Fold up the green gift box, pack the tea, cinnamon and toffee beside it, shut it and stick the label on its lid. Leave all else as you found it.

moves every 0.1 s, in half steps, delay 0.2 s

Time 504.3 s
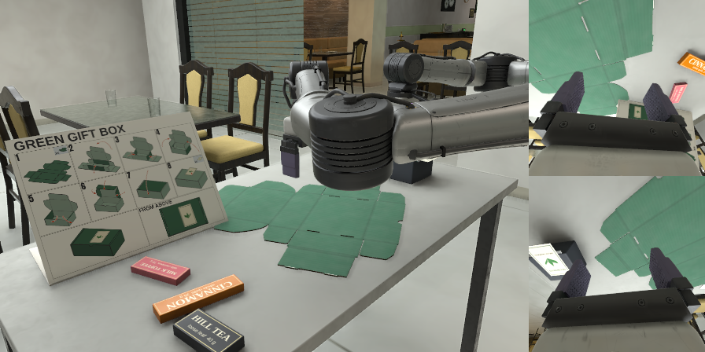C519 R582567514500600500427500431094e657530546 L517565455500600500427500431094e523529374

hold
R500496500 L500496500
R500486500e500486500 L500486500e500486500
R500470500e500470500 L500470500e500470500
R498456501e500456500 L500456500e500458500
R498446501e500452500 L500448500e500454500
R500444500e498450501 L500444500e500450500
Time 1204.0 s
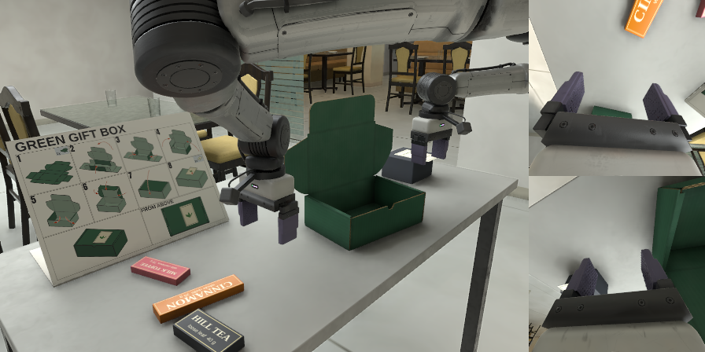C519 R600579506500600501416500447070e682524503 L494585421500600501436499577094e477496356

L455508422500568500500
L455508422500568500500
L457508424500566500500
L457514426499566502500
L461522432499566502500
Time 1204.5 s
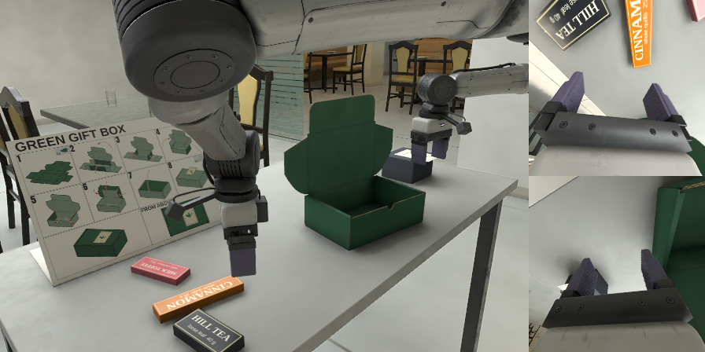C519 R600579506500600501416500447070e682524503 L483586401500600501491499600094e481493336

L466538438500568500500
L469552445500566500500
L474556454500562500500
L482552464500552500500
L488534479500532500500
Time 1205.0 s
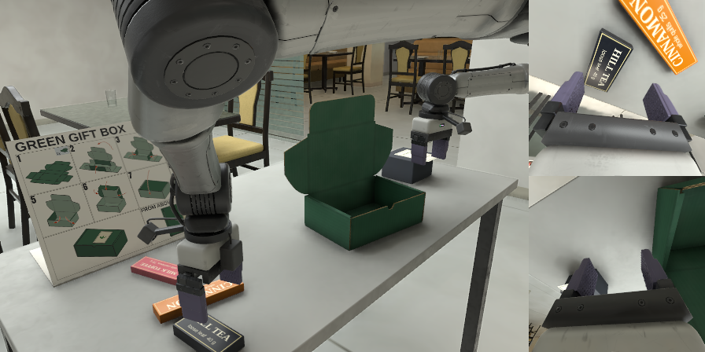C519 R600579506500600501416500447070e682524503 L473596385500600500548500588094e484493326

hold
hold
hold
hold
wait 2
R498502499 L502500501
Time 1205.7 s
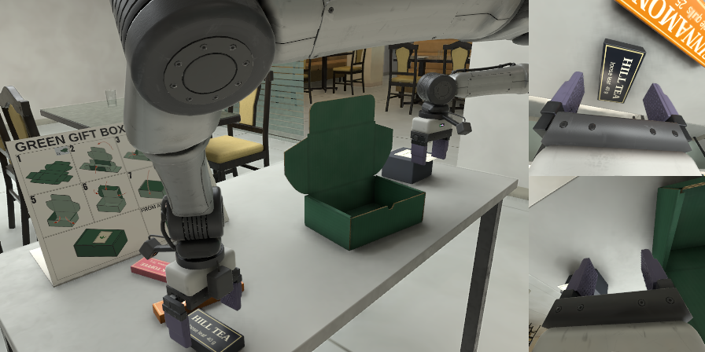C519 R600579506500600501416500447070e682524503 L471601381501600500564499577094e484494328

hold
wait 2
L500522500500504500469
L501544498500506500500
L501544498
L501528498
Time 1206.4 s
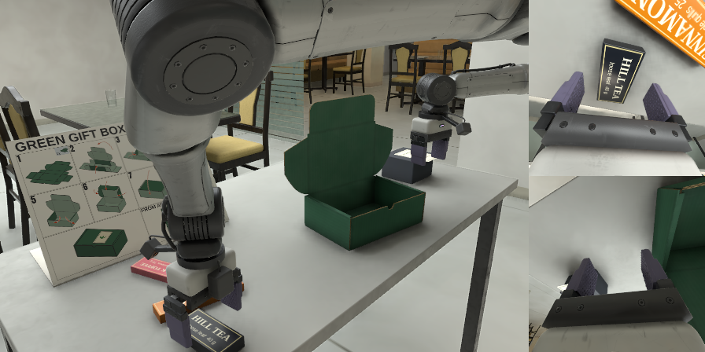C519 R600579506500600501416500447070e681524503 L471603381501600500564499577094e483495329

hold
L500502500
hold
hold
hold
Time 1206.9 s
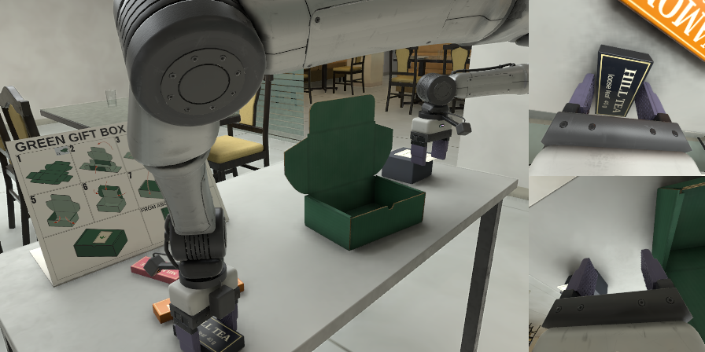C519 R600579506500600501416500447070e681524503 L472609381501600500566499576063e482497333

hold
L500500500500500500497
L500500500500500500496
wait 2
L500500500500500500497
hold
L500502500500500500497
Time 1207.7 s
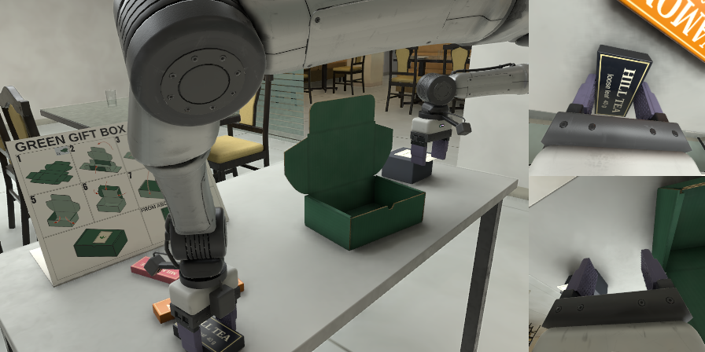C519 R600579506500600501416500447070e681524503 L472609381501600500566499576059e482497333

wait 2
L500502500500500500497
hold
L500502500500500500496
L500502500500500500509
hold
L500502500500500500497
L500502500500500500496
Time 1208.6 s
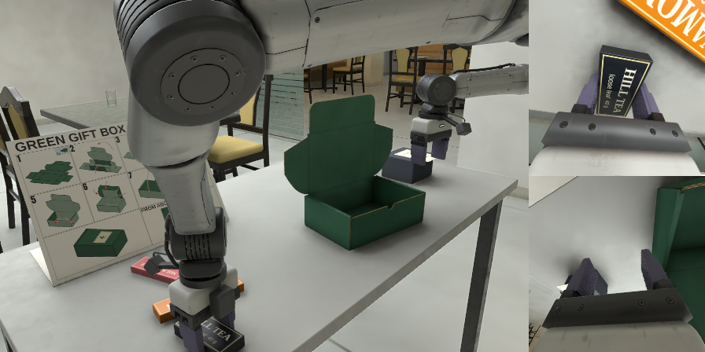C519 R600579506500600501416500447070e681524503 L472609381500600500565500576052e482497333

L500500500500500500509
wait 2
L500500500500500500497
L500500500500500500496
L500500500500500500509
hold
L500500500500500500497
L500500500500500500496
L500500500500500500509
hold
L500494503
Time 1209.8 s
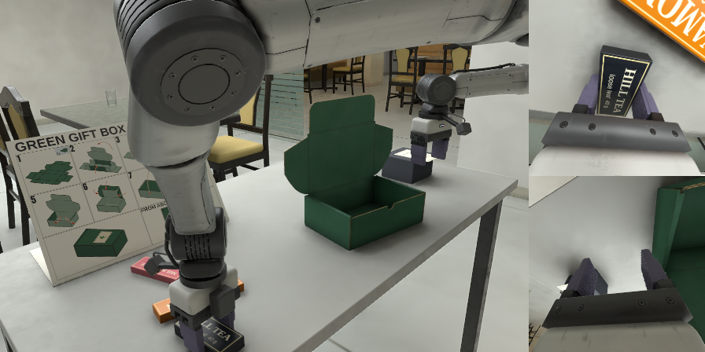C519 R600579506500600501416500447070e681524503 L472609381500600500566500576051e482497333

L504454508500494500500
L509410519500484500509
L516394539500468500500
L527408562500452500500
R500498503 L538436583500444500500
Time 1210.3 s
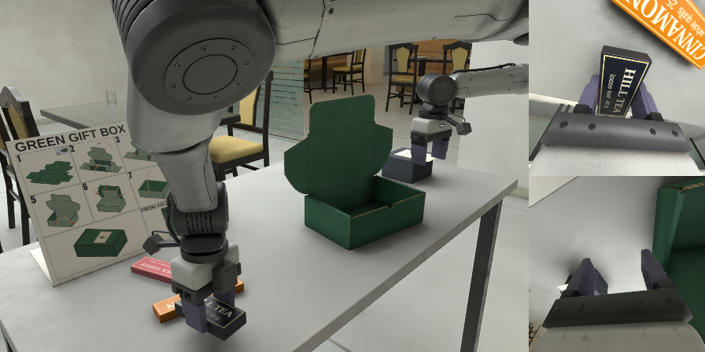C519 R600579506500600501416500447070e681524503 L473597383500600500560500580049e484494328

L547460594500442500500
L551480602500442500500
L553492606500442500500
L555496610501442498500
L557498609501442498500
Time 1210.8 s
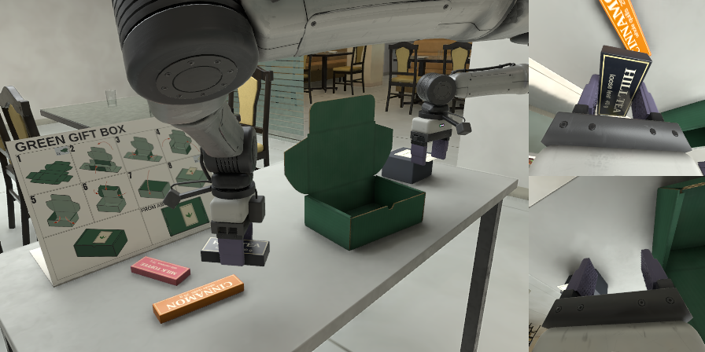C519 R600579506500600501415500447070e681524503 L482585403500600500519500598050e481494335

L555498607500444500500e489518609
L555496607500444500500e495516611
R500500500 L561494607500448500500e503516611
L568496600500456500500
L581498589500470500500
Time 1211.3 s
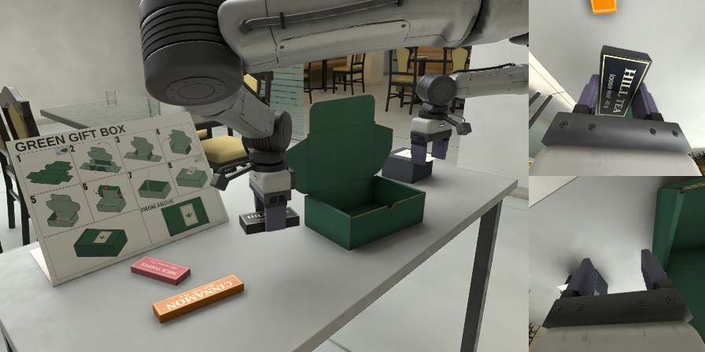C519 R600579506500600501416500447070e681524503 L498584434500600500464500593050e477499362

L591500579500482500500
L597500574
L599500571e533516596
L603500569e541514600
L601500569e546516596
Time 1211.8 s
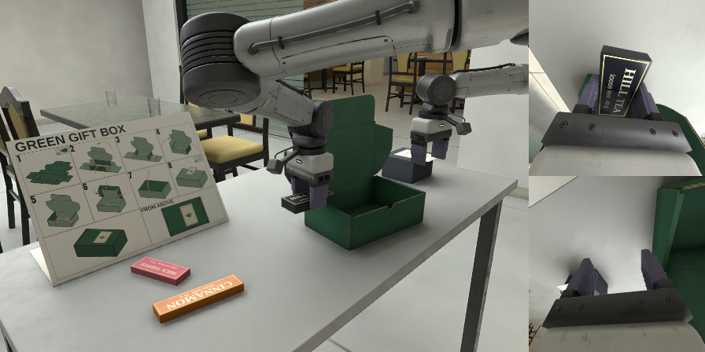C519 R600579506500600501416500447070e681524503 L518584454500600500447500585050e482505388

L599504571e552522591
L595508570e559522588
L585514567e561520579
L567514557e556518566
L540508534
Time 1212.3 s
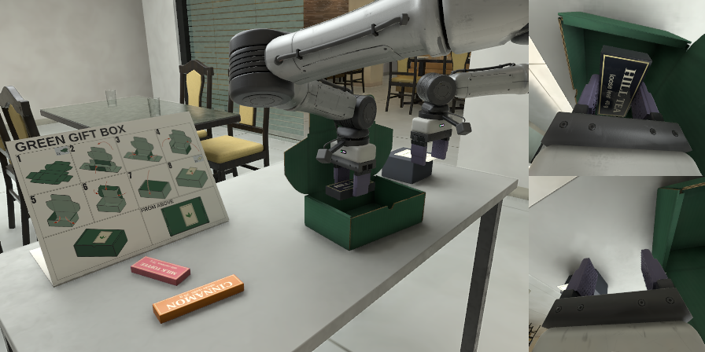C519 R600579506500600501416500447070e681524503 L546585474500600500447500585050e495510413

L513502512
hold
hold
L500500500
hold
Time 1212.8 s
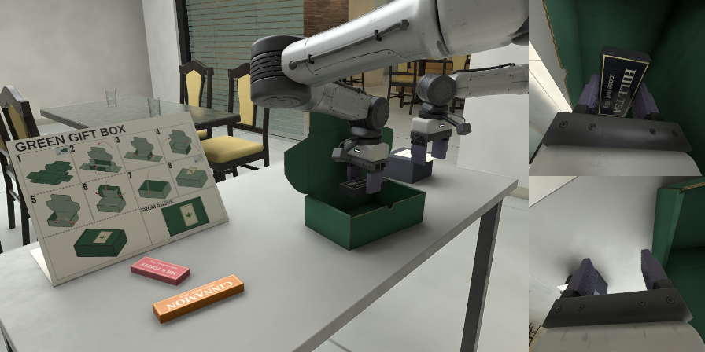C519 R600579506500600501416500446070e681524503 L553587480500600500447500585050e503513422

L500518500
L500548500
L500572500
L500578500501498498500
L500570500
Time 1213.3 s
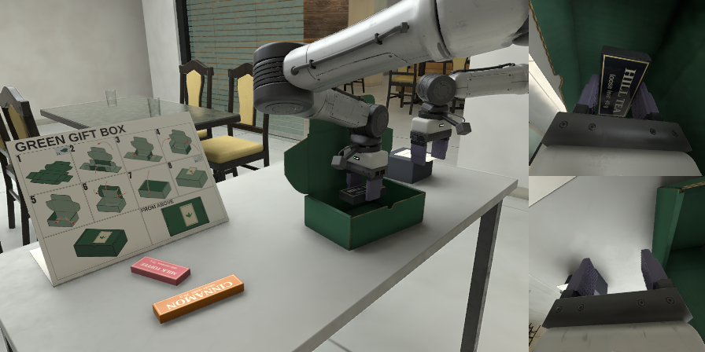C519 R600579506500600501416500447070e681524503 L553593480500600500447500585050e504515422

L500560500
L500540500502500501500
L500520500
hold
hold
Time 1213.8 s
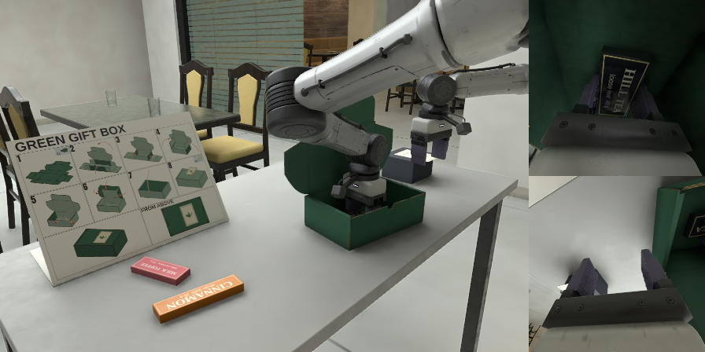C519 R600579506500600501416500447070e681524503 L553608480500600501446500584050e509525422

L499500502500500500529
hold
hold
hold
hold
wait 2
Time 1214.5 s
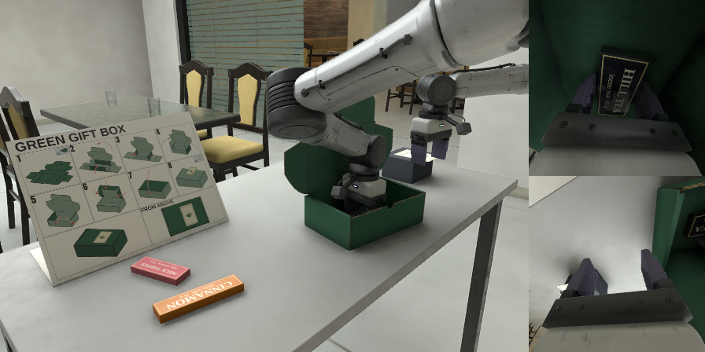C519 R600579506500600501416500447070e681524503 L553608480500600501446500584066e509525422

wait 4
L500498500
L500470500e490478503
L500420500e476450505
L491386496
L475386484
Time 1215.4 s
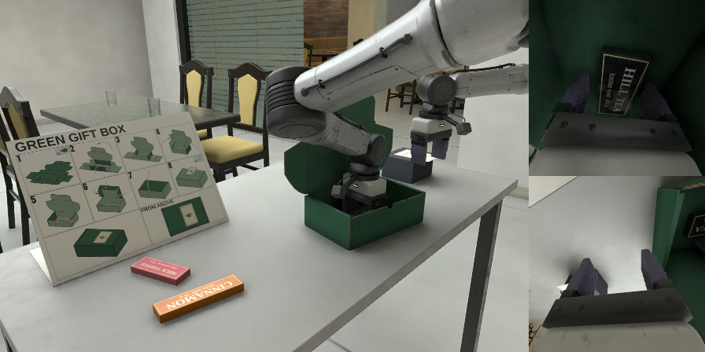C519 R600579506500600501416500447070e681524503 L553606480500600500446500584079e508524422

L450416460
L422460438
L400490424e433474409
L393500419e439476403
L395500420e446476398
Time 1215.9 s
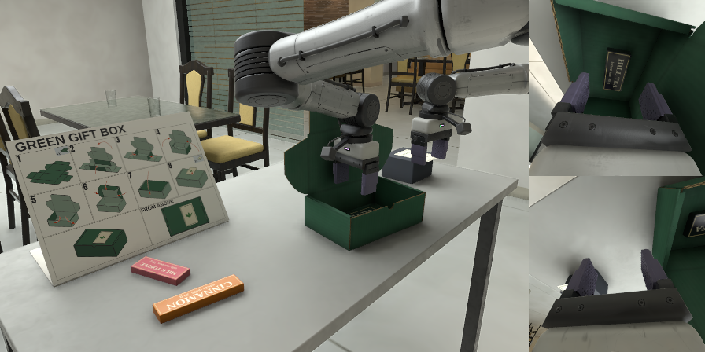C519 R600579506500600501416500447070e681524503 L546584475500600501446499584079e495510413

L395502420
L396502421
L398504420
L400506417
L400508414
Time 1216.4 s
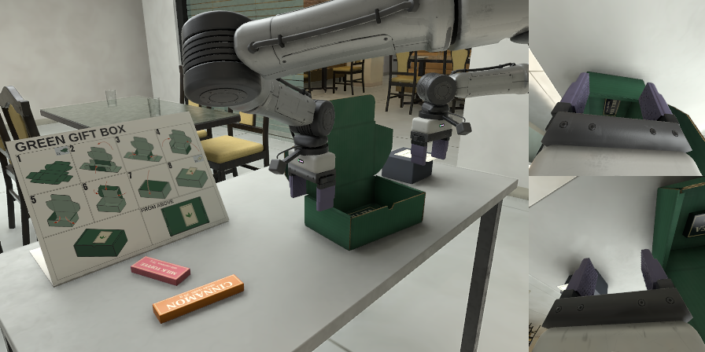C519 R600579506500600501416500447070e681524503 L516584453500600501446500584079e481504386

L401508415e490480406
L401508415e495478412
L403510416e500482416
L403512416499502502500e503484425
L409526418
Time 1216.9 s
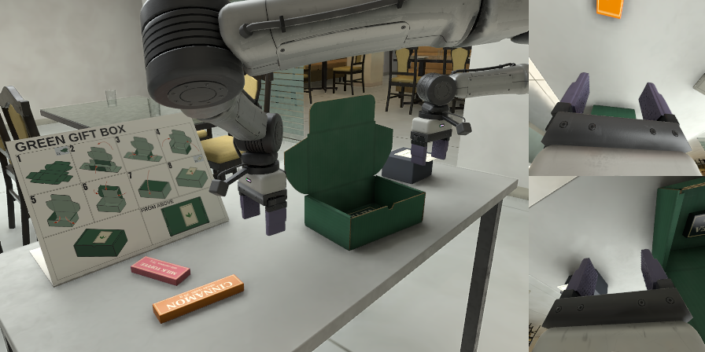C519 R600579506500600501416500447070e681524503 L491586431500600501446500584079e478500360

L417548427
L436564438500500500500
L453566456
L473548473
L488524489
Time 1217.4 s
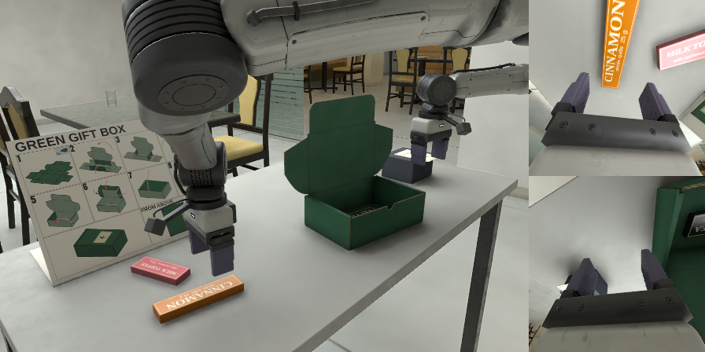C519 R600579506500600501416500447070e681524503 L469595411500600500447500585079e479499347

hold
hold
hold
L502522501500500500461
L503544500
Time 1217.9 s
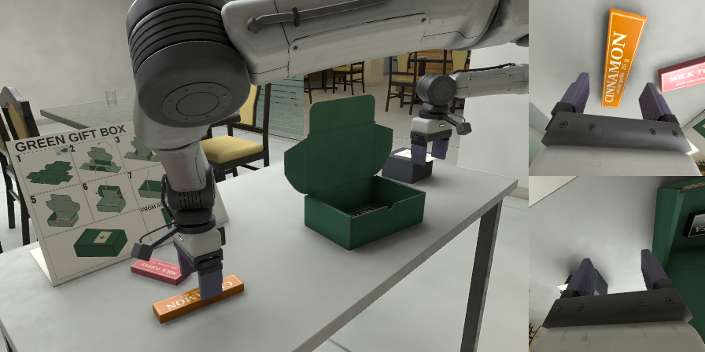C519 R600579506500600501416500447070e681524503 L465601408500600500447500585079e479501347

L503544500
L500526500500498500500
L499510502
hold
hold
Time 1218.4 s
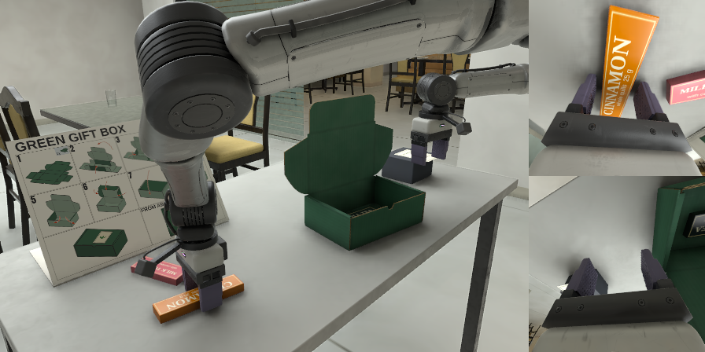C519 R600579506500600501416500447070e681524503 L465609408500600500446500584056e479505351

hold
hold
hold
L500500500500500500497
hold
L500500500500500500496
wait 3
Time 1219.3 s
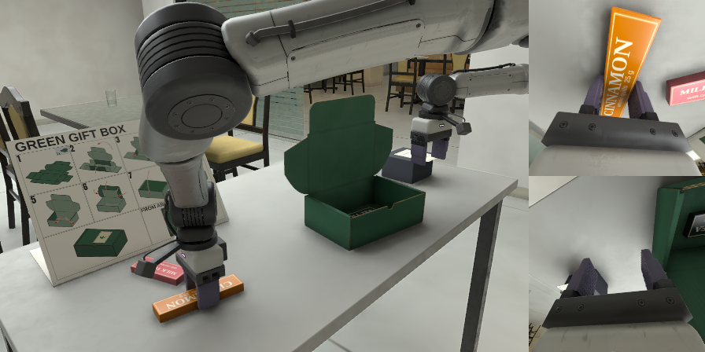C519 R600579506500600501416500447070e681524503 L465609408500600500446500584040e479505351

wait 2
L507452508
L517404517
L532388538
L553404556e496472502
L576434576e492482534
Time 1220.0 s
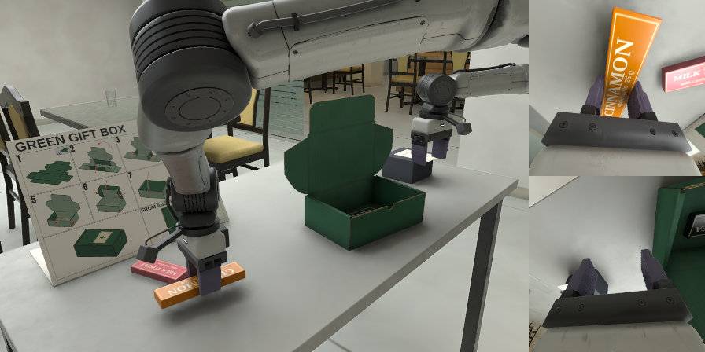C519 R600579506500600501415500447070e681524503 L467600409500600500446500584038e479501347

L587462584
L593482586
L596490585
L596496586
L597496584
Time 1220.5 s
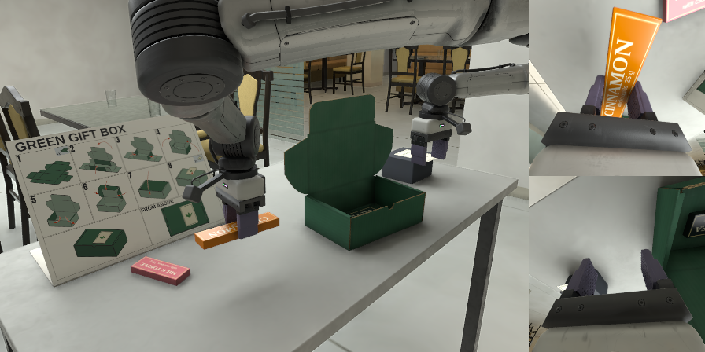C519 R600579506500600501415500447070e681524503 L485584427500600500446500584038e478498356

L600496581e514518599
L602498577e518512600
L603500576
L604500574
L605500573
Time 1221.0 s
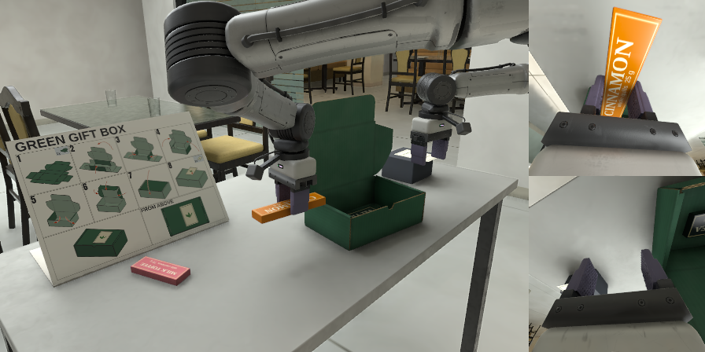C519 R600579506500600501416500447070e681524503 L508584447500600500446500584038e480503381

L607500574
L604504574e557518604
L600508576
L588512572
L572516561
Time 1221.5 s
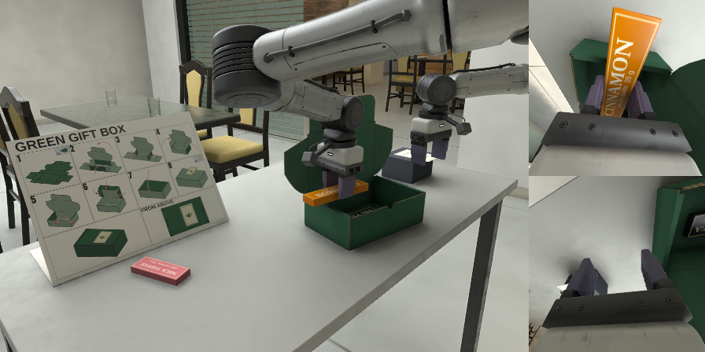C519 R600579506500600501416500447070e681524503 L538584468500600500446500584038e491509408

L541510535
L513504512
hold
hold
hold
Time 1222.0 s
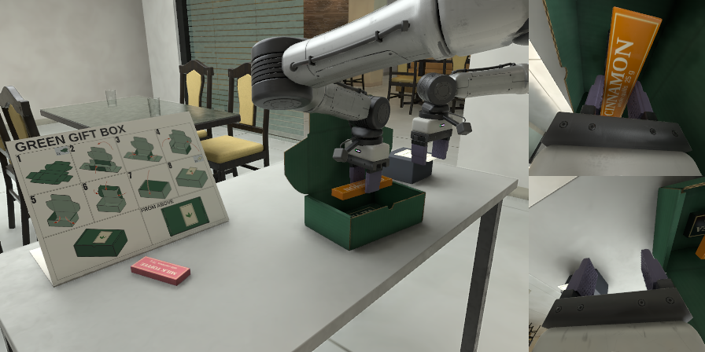C519 R600579506500600501416500447070e681524503 L554587480500600500446500584038e503513422

hold
L500524500
L500550500
L501566498
L500560500e516528505
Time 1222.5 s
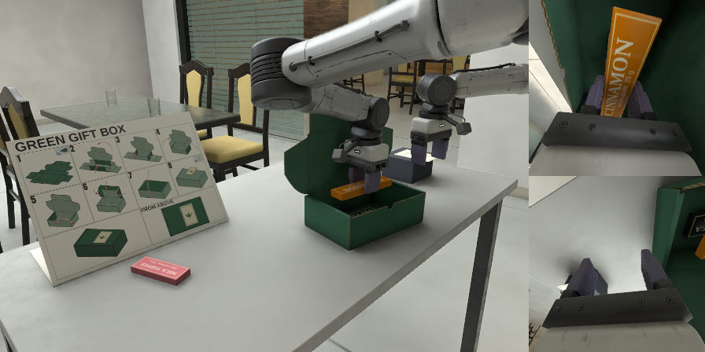C519 R600579506500600501416500447070e681524503 L553588480500600500446500584038e503514422

L499550502
L499538502
L500522500
hold
hold
